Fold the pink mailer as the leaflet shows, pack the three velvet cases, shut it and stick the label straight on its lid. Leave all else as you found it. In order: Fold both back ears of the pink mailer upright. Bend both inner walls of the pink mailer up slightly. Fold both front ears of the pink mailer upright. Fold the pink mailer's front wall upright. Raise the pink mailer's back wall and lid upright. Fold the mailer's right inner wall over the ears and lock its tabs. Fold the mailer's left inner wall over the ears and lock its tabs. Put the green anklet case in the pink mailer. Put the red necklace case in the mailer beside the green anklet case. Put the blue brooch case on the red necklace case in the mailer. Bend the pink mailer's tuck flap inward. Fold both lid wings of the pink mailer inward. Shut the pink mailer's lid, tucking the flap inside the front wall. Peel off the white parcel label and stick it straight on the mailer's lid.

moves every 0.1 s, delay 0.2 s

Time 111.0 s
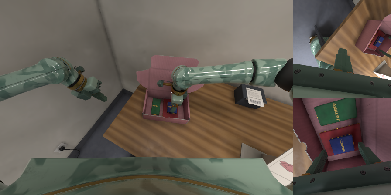C557 R537636324500600501516499599080e599554299 L452616321542591503591458504000e374560273 E500557

R500489499e499492495 L500489500e503488498
Re499499496 Le502495499
R500500500 L500500500
hold
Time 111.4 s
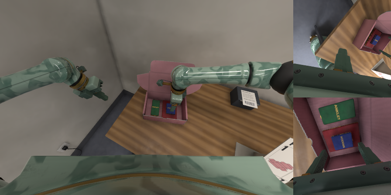C557 R537638326500600500516500599080e599557299 L452618324542591503591458504000e376561274 E500557

hold
hold
B500498497
B499491485
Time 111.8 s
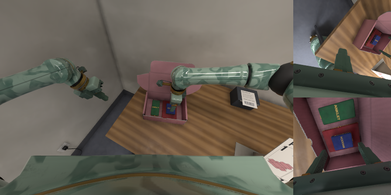C557 R537638326500600500516499599080e599557298 L452619324542591503591458504000e376561274 E500557

B498482468
B497476458
B497477460
B498484472
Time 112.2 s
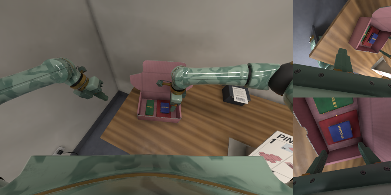C557 R537638326501600501516499599080e597557300 L452619324542591503590457504000e374561272 E500557

hold
hold
hold
hold
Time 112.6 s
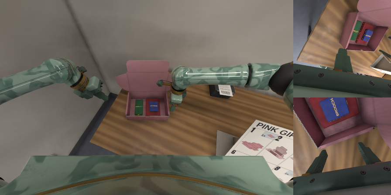C557 R537638326500600501516499599080e600557298 L452619324542591503591458504000e376561274 E500557

hold
hold
hold
hold
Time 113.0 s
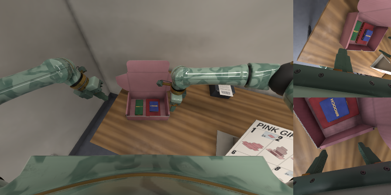C557 R537638326500600501516499599080e599557298 L452619324542591503591458504000e375561274 E500557

hold
R495487499500499500500 L498499511500501496500
R489473498 L495500525500502492500
R485461498500498500500 L492500535500502489500
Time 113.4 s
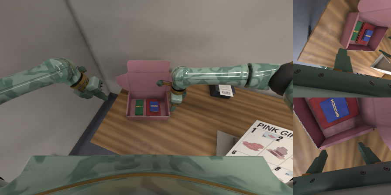C557 R537637326500600500516500599080e599557298 L452619324543590503590457504000e375561274 E500557

R482454498500497500462 L490500543500503486500
R482450498499497500500 L490500545500503485500
R483450499499497500500 L492500545501502486500
R484450500500497500500 L500501541501502489500
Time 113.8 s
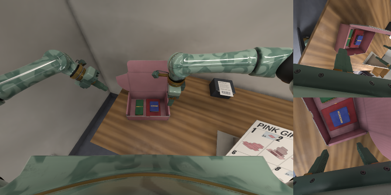C557 R530620325500600501512499599057e597548301 L449619341559581500581441501000e380564278 E500557

R484449500500497500500 L508502534501501493500
R484449500499497500500 L514502522501500497500
R484450503499497500500 L515502511
R484457515499497500500 L509502504
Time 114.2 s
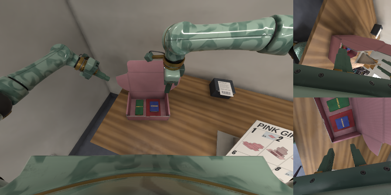C557 R523597326500600501508499600042e593534304 L450619357571571498571429498000e391569288 E500557

R485467529500498500500
R488483542500498500500 L500500500500500500500
R491497548500498500500
R493504547
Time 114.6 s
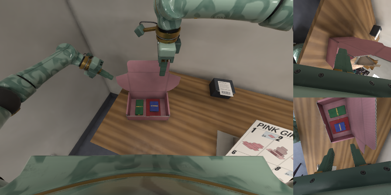C557 R516580335500600500504500600042e584523306 L453620359571571498571429498000e395570291 E500557

R495505542
R496505532
R497504522
R499502512
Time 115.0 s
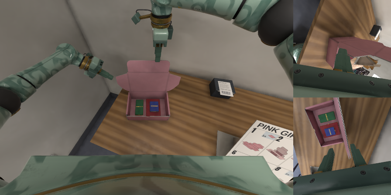C557 R514582355500600499502501600042e572527309 L453620359571571498571429498000e395570291 E500557

hold
hold
hold
R501512496493500500500
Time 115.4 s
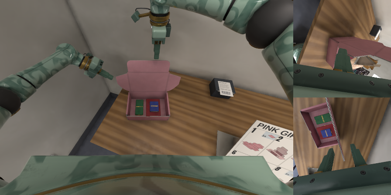C557 R513582359500600500502500600042e567529310 L453620359571571498571429498000e395570291 E500557

R501524492487500500500
R501527493491500500500
R501524495497500500492
R501519496
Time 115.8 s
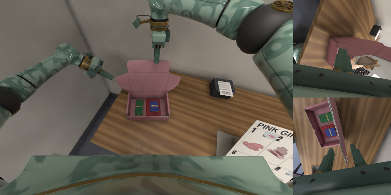C557 R513591357500599488502512599042e564534310 L453620359571571498571429498000e395570291 E500557

R500512498500500500492
R500507499
R500502500501500500474
hold
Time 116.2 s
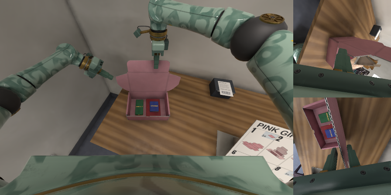C557 R513597356500599487502513599026e564538311 L453620359571571498571429498000e395570291 E500557

R500499499500500500500
R500499499
R500499498501500500500
R500499493509500500500
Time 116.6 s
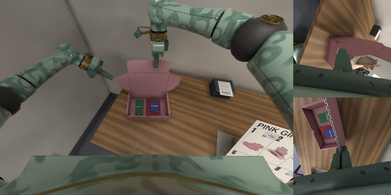C557 R513597356500599487502513599002e564538311 L453620359571571498571429498000e395570291 E500557

R500498486517500499500
R501499479524500499500
R501500476529500499500
R500502479532499499500
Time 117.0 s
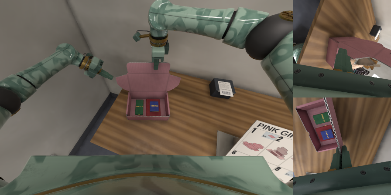C557 R513597352500600506503494600002e572536310 L453620359571571498571429498000e395570291 E500557

R499503486533499499500
R499504490535499499500
R500505492536500499500
R500506493536500499500
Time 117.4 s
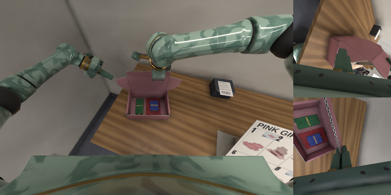C557 R514598344502585552503448585003e583533308 L453620359571571498571429498000e395570291 E500557

R499507494537500499500
R499509495539500499500
R499509496538499499500
R499507496525499499500
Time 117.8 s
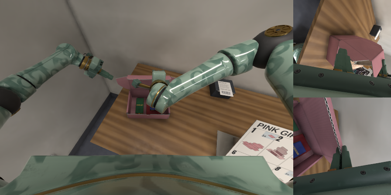C557 R513602341503545589502411545003e577542309 L453620359571571498571429498000e395570291 E500557

R500505497510500500516
R500509499
R500516498500500499516
R500519499
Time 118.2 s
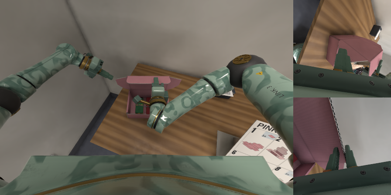C557 R513605340502517599501401517019e572559307 L453620359571571498571429498000e395570291 E500557

R500519500500500500509
R501518502
R501516504e499508497
R501513504e500507497
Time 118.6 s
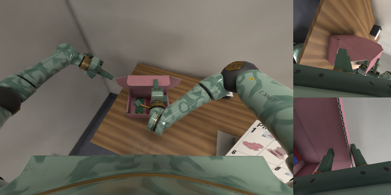C557 R513612340502516599501401516044e570563306 L453620359571571498571429498000e395570291 E500557

R501508503e499503499
R501500502
R501492503498501499512
R501488505
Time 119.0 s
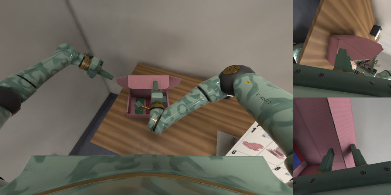C557 R513616341502516599501401516043e569566305 L453620359571571498571429498000e395570291 E500557

R501486506498500500519
R501473499488501500500e511470508
R502458489477501501500e519455508
R509466483475504508500e527465502
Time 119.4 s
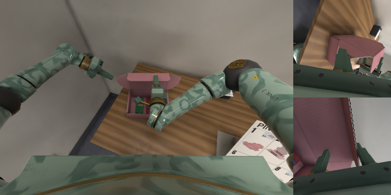C557 R513610343502521598501402521066e571562306 L453620359571571498571429498000e395570291 E500557

R519484482478510516500e531485495
R527497486479514520500e537494490
R531503491479514521460e544494485
R533506495479515521460e549492481
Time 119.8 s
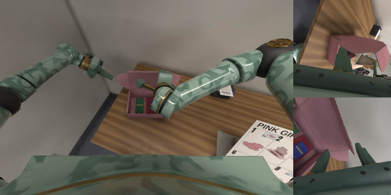C557 R519598336504553585520417552066e582549307 L453620359571571498571429498000e395570291 E500557

R535508496478515522460
R535509496478515523474
R536509496478515523500
R535509496477515522500
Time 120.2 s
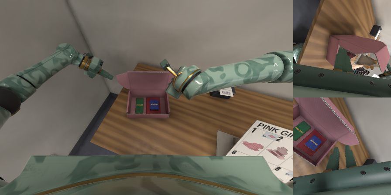C557 R533601333498578562557449565001e603546298 L453620359571571498571429498000e395570291 E500557

R534509496477515522500
R533510499478515523500
R531511502478515523500
R527512509477515523500
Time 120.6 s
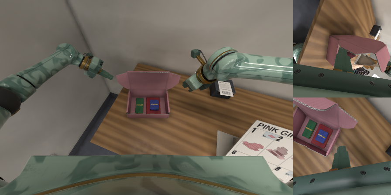C557 R548605331480591535582496558000e622546281 L453620359571571498571429498000e395570291 E500557

R521513517478515523500
R515514523478515522500
R509513526479515522500
R503513527481513520500
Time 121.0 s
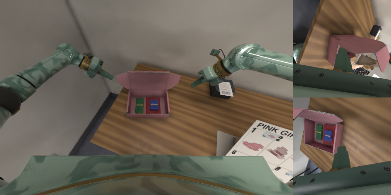C557 R560611337453587513585542531000e628548272 L453620359571571498571429498000e395570291 E500557

R500512528484511516500
R493511525490507510500
R488510521496503505500
R486508514
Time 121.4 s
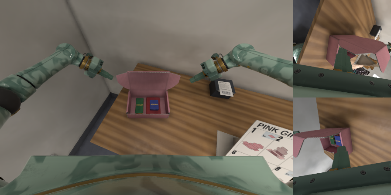C557 R561616349431572502572569501000e620555280 L453620359571571498571429498000e395570291 E500557

R487504507500501500500
R492502502
R497500500
hold
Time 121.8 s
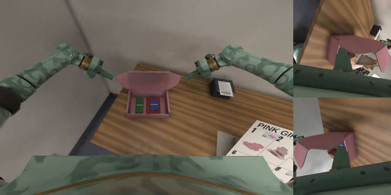C557 R555619355429570502570571498000e613559287 L453620359571571498571429498000e395570291 E500557

hold
R493500503 L508499501
R486500505 L515499501
R485499501 L515500499
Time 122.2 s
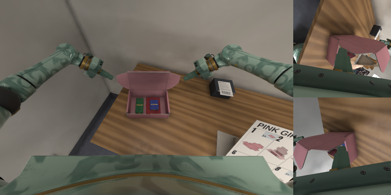C557 R555619355429570502570571498000e613559287 L454620359571571498571429498000e395570291 E500557

R489499496 L511500496
R494499496 L506499495
L505499497
hold
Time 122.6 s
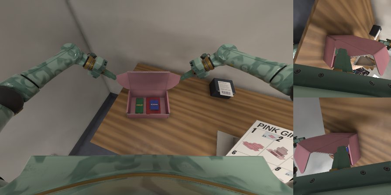C557 R550619356429571502571571498000e611560288 L458620359570571498571430498000e397571292 E500557

hold
R496499494 L504499494
R496498488 L504498488
R495498484e510495493 L505498484
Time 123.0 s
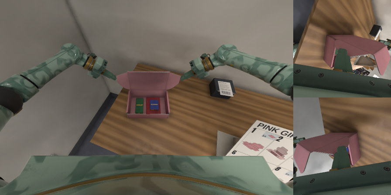C557 R550619355430571502571570498000e611560288 L458620358570571498571430498000e396571292 E500557

R494499481 L506498481
R490499480 L509499480
R488499480 L512499480
R486500481 L514499480
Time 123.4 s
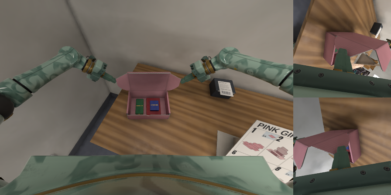C557 R549619348430571502571571498000e616558285 L459619351570571499571430498000e392571288 E500557

R484501482 L515500482
R483502485 L516501484
R481501487 L518501486
R480501490 L519501489
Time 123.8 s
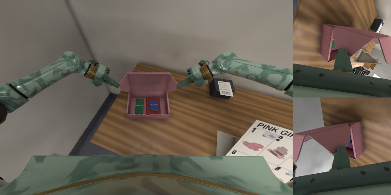C557 R543619341429571502571571498000e619557282 L465619344570571499571430498000e388571284 E500557

R480501492 L519501492
R481501495 L519501495
R486499499 L514500498
R511492508 L489492508
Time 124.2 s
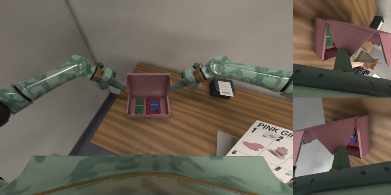C557 R534620337429571502571571498000e618558282 L473620339570571498571430498000e389573284 E500557

R537485516 L464486518
R541489521 L460489522
R531498523 L469498524
R509503526e486500514 L491502528
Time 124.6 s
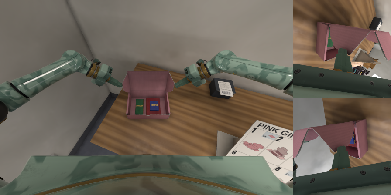C557 R542616342429571502571571498000e618557282 L466616344571571498571429498000e389571285 E500557

R488502527500501500500 L513502527
R473501517500506499500 L527501515500494500500
R468500504500511499500 L532500503500489500500
R474498497501508500500 L526499497501492500500
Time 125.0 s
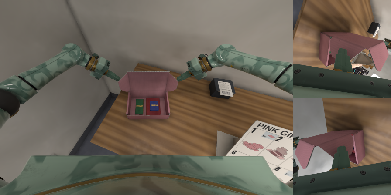C557 R543617352429570503570571497000e613557287 L465617355571570499570429499000e394571290 E500557

R482498497 L518499497
R488499500 L513500500
R492500500 L509500499500500500500
R494500493 L505500492
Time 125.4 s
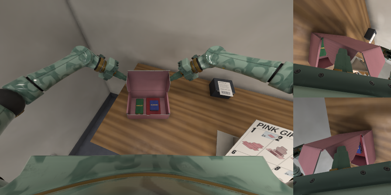C557 R533617353430571509570571491000e611557290 L475617355571571506571429505000e397572291 E500557

R495501485 L504501484
R496504477 L504504477
R496508471 L504508472e486501487
R496513469 L504513470
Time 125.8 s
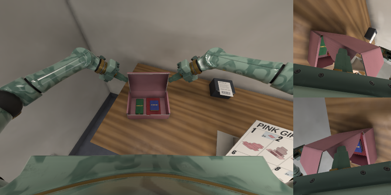C557 R533617348430571510570571491000e614557287 L475618350570571506571430505000e394572289 E500557

R496517471499499500500 L504516472
R496520474498499498500e504501495 L503519474499501502500
R496523476498499495500 L503522476498501505500
R497525479498499491500 L503525479498500509500
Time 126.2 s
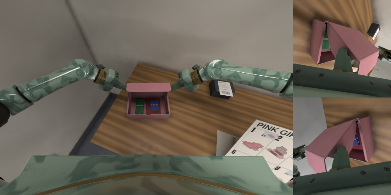C557 R532621338430571510570570491000e618558283 L475622340570571507571430505000e389573284 E500557

R497525482498500488500 L503526482498500512500
R497526485498500486500 L503526485498501514500
R498526487498499486500 L502526488498501514500
R498522491498499488500 L502523491498500512500
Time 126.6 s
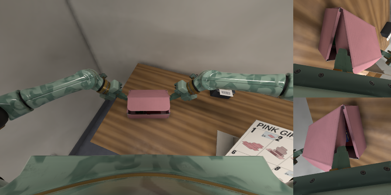C557 R532632329442581509580559489000e617556284 L475632331558581505581442506000e388574282 E500557

R500518494499499491500 L500517494499500508500
R510511495499499495500 L490506497501501501500
R522504496 L478497503503501494500
R536500497501497498500 L474494519505500488500
